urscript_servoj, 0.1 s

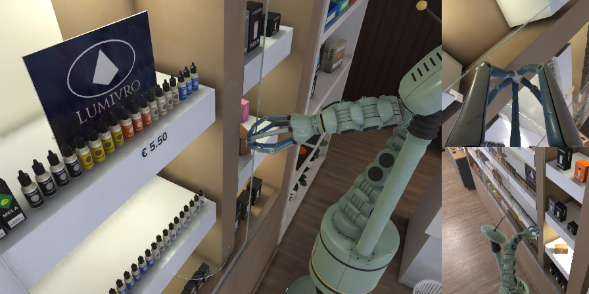R joints -56 -8 -1 25 -40 18 -44, 408 223 1425, 86 30 -42, -31 95 3, 14, tips 0 -12 189, 16 -5 192, 10 13 193, -7 9 190, -11 -4 189. Torso joints 108. Camera 73 967 2046, 40 -67 -63, -86 -52 0
servoj([-0.9852, -0.1480, -0.0163, 0.4283, -0.6974, 0.3228, -0.7620])
rq_move(235)
set_thumb([0.000, -0.012, 0.189])
set_index([0.016, -0.005, 0.192])
set_middle([0.010, 0.013, 0.193])
set_ring([-0.007, 0.009, 0.190])
set_little([-0.011, -0.004, 0.189])
set_torso([0.108])

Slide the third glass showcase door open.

servoj([-1.0464, -0.1139, -0.0026, 0.4024, -0.6673, 0.3213, -0.8073])
rq_move(160)
set_thumb([0.000, 0.027, 0.167])
set_index([-0.044, 0.016, 0.148])
set_middle([-0.027, -0.038, 0.146])
set_ring([0.027, -0.036, 0.150])
set_little([0.040, 0.014, 0.154])
